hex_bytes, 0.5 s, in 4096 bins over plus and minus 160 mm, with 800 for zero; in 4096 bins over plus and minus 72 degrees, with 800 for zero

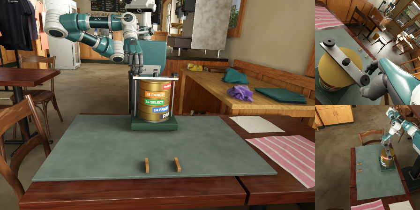R -86 151 874, -2 100 1, 32 2 -95, 46, tips 15 16 124, 24 77 125, 6 77 125, -10 40 66, -21 39 60. Base. Camera 412, 2 33 95, 100 -6 0

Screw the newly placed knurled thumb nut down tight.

8078098017F57F024E857800800800800800800800800800800800800800800800800800800
